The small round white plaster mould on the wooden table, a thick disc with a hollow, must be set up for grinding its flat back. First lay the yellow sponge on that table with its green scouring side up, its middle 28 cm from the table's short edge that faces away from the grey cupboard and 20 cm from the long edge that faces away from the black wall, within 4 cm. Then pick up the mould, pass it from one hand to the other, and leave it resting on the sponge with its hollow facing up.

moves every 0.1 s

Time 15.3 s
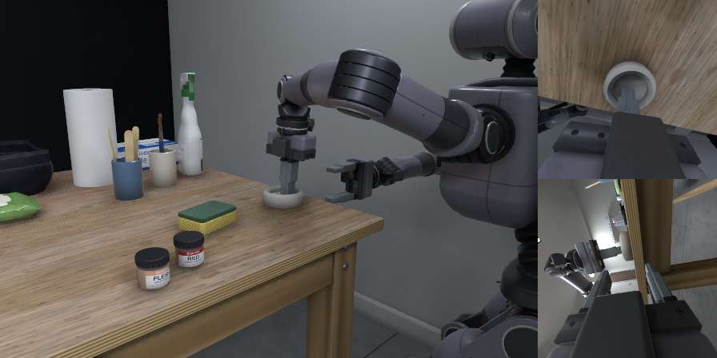C514 R537563498424500435500600500062e635564580 L511562479494600503421493560000e534502408

L517499510502500494500
L525499514504500491500
L528499515505500490500
L524500513504500491500
L518499511503500493500
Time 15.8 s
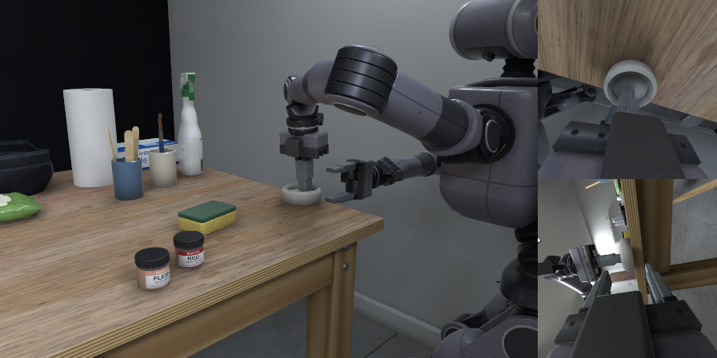C514 R537563498424500435500600500062e635564580 L522562486508599509420501560000e533500411

L510499506502500496500
hold
hold
hold
L500491500501500499500
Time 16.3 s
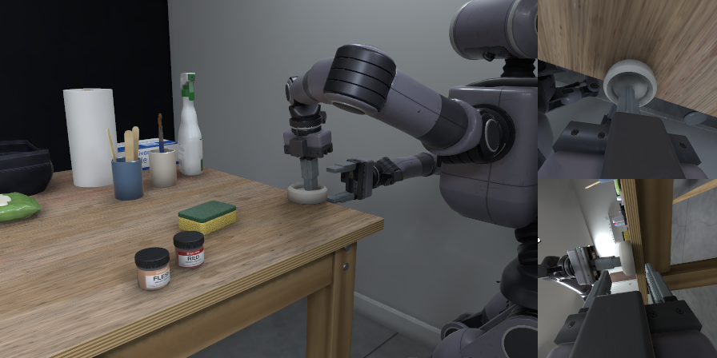C514 R537563498424500435500600500062e635564580 L524561487511599511420502560000e533500411

R499500499 L500481500
R494501492 L497471498502500500500
R488502485 L494466494502500500500
R483502480 L489466489503501499500
R481501480 L487470487
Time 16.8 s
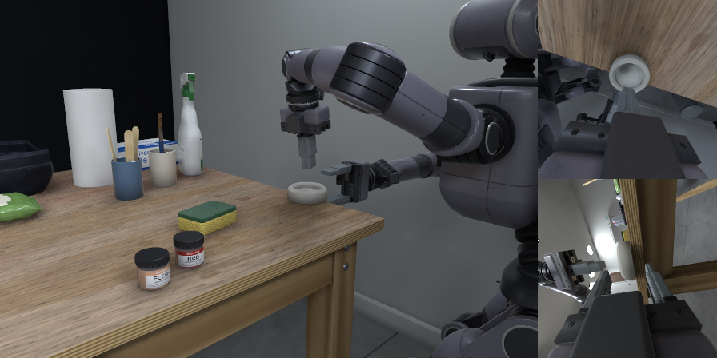C514 R533564493424500435500600500062e631565574 L522547485512598515421501561000e535500408

R482501483 L488477489502500500500
R485500487 L492484492
R492500494 L496493495
R497500498
hold
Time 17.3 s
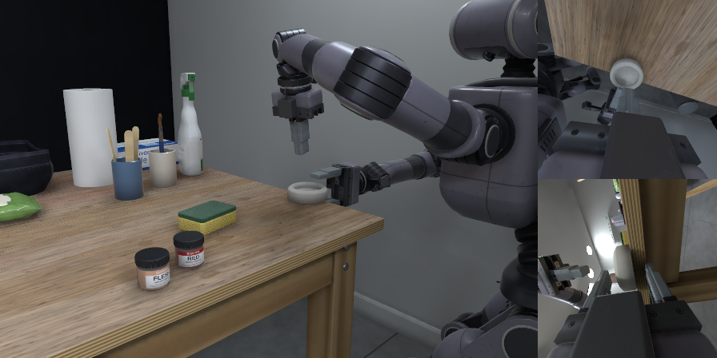C514 R527564487424500435500600500062e625563568 L518539481512598517421500561000e536501406

L500500500
R500500501500500500460 L500500500500500500540
R500500501500500500460 L500500500500500499540
R500500500500500500460 L500500500500500499540
R500500500 L500500500500500500540
L500500500500500501540
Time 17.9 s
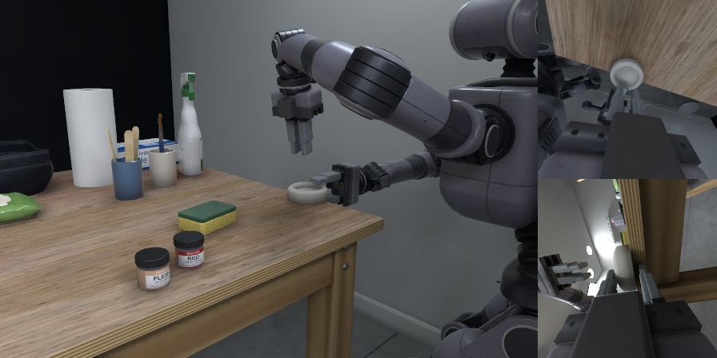C514 R527564487424500435500600500026e625563568 L518539481513598517421500561031e536501406

R500500500500500500460 L500500500500500500540
R500500500 L500500500500500500540
L500500500500500500539
hold
hold
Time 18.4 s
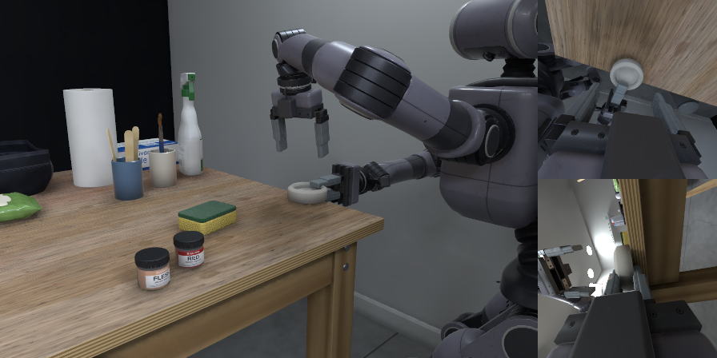C514 R527564487424500435500600500023e625563568 L518539481513598517421500561094e536501406

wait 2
R500493500
R500485500
R499476499
R497475498
R495479496e493490497
